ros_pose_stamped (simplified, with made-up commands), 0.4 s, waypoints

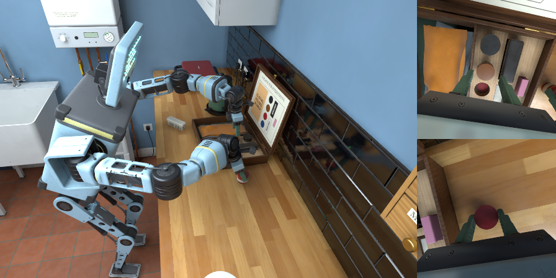R 683 -123 43, 41 7 -91, 14 -99 -1, 49. L 676 129 103, 14 2 -99, 15 -99 0, 57. Base. Camera 482 -946 885, 4 79 -62, 100 -2 3
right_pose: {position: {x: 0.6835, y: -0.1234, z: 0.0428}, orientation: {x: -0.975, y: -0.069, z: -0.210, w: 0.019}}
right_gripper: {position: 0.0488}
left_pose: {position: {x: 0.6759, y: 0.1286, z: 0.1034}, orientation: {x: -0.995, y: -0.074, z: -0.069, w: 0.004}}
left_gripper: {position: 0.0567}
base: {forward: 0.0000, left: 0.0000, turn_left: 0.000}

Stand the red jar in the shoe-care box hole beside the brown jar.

right_pose: {position: {x: 0.6834, y: -0.1234, z: 0.0462}, orientation: {x: -0.975, y: -0.069, z: -0.210, w: 0.019}}
right_gripper: {position: 0.0390}
left_pose: {position: {x: 0.6710, y: 0.1312, z: 0.1030}, orientation: {x: -0.995, y: -0.068, z: -0.066, w: 0.003}}
